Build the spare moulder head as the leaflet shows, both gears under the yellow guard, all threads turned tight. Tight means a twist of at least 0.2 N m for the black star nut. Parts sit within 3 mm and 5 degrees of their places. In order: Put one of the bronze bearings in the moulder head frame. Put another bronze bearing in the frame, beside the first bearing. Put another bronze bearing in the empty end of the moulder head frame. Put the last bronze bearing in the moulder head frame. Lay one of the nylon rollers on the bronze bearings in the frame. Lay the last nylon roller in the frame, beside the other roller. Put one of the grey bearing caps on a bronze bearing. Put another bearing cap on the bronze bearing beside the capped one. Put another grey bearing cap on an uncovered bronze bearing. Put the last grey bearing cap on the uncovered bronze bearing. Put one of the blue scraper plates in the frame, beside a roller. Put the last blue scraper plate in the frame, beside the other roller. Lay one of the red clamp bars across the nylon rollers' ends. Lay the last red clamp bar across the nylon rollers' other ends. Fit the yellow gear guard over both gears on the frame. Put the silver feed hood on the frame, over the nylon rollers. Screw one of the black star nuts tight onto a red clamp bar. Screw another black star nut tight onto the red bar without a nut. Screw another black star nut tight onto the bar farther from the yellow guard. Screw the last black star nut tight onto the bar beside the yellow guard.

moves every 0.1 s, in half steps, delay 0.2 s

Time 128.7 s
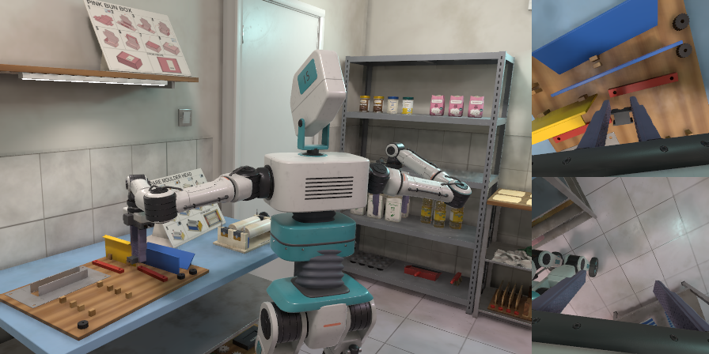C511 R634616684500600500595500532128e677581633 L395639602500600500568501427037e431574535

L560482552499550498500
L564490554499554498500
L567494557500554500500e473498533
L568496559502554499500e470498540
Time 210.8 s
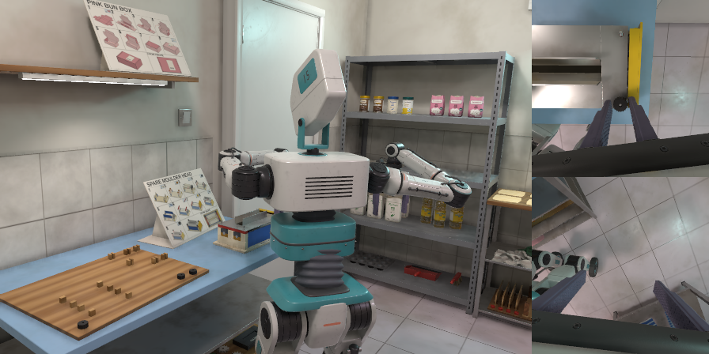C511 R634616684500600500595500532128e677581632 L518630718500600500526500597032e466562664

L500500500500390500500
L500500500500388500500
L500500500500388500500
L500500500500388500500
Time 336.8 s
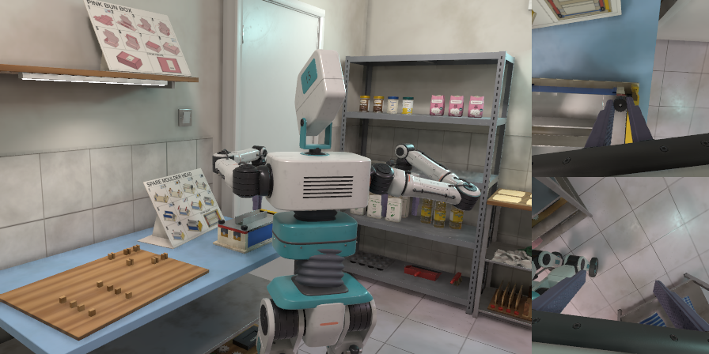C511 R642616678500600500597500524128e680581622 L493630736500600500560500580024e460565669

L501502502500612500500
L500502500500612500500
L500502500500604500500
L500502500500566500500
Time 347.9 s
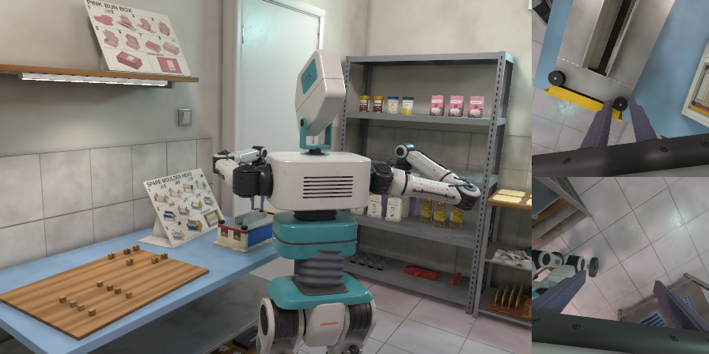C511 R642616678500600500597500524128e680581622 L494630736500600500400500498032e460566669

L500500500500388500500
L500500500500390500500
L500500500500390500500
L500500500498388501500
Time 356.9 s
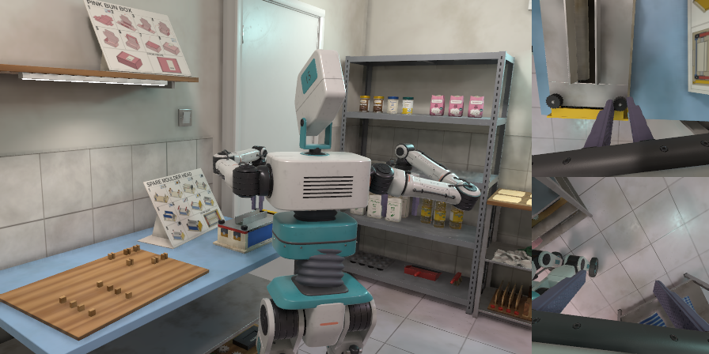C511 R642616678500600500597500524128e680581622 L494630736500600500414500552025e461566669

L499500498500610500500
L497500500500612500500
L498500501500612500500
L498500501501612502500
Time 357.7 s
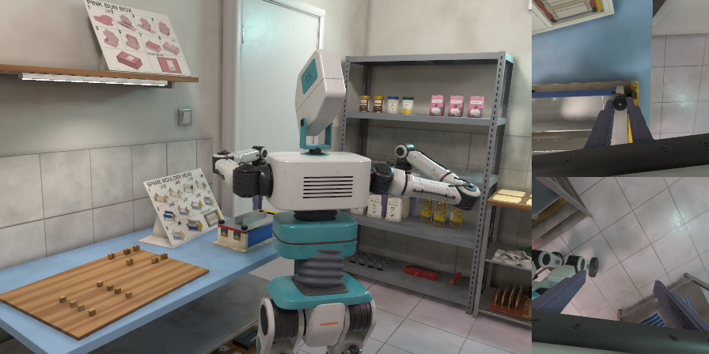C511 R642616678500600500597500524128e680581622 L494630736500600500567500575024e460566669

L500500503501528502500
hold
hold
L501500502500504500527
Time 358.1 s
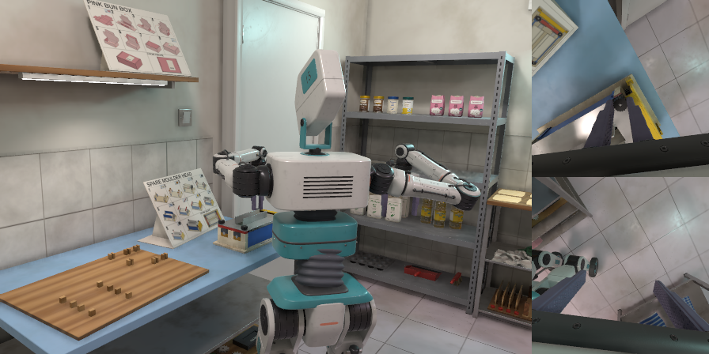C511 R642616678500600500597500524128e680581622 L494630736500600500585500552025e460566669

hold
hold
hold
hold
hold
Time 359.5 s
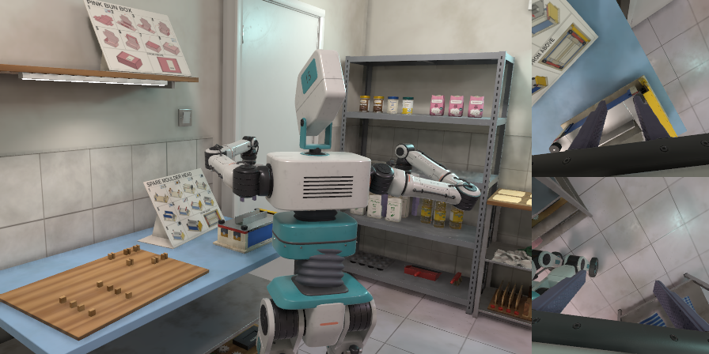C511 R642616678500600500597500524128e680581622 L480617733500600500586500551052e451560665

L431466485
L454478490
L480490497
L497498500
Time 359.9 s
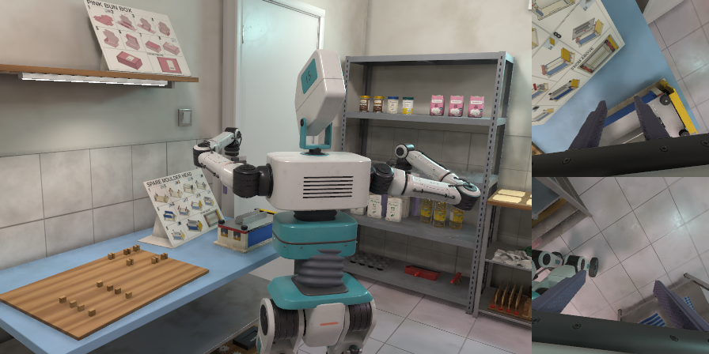C511 R642616678500600500597500524128e680581622 L461608729500600500586500551052e441556658

hold
hold
hold
hold
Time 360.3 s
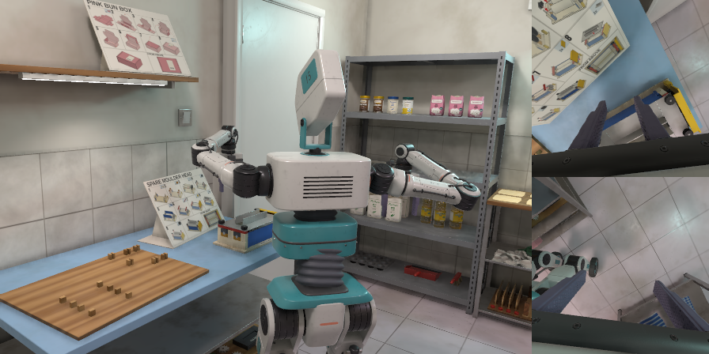C511 R642616678500600500597500524128e680581622 L459607729500600500586500551052e441555658

hold
hold
hold
hold
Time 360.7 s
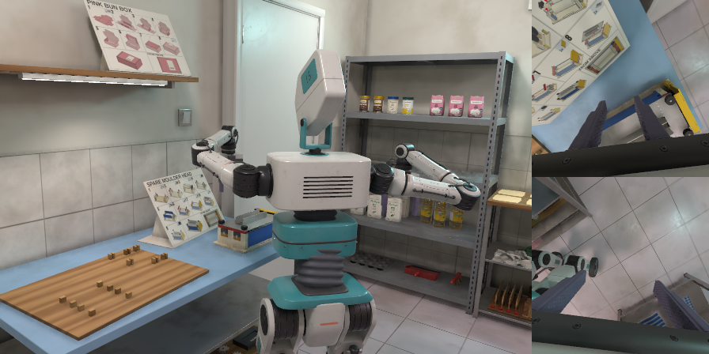C511 R642616678500600500597500524128e680581622 L459607729500600500586500551052e442555658

hold
hold
hold
hold
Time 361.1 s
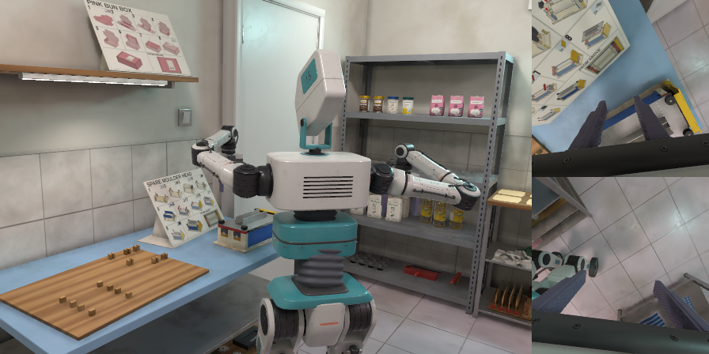C511 R642616678500600500597500524128e680581622 L459607729500600500586500551052e442555658

done
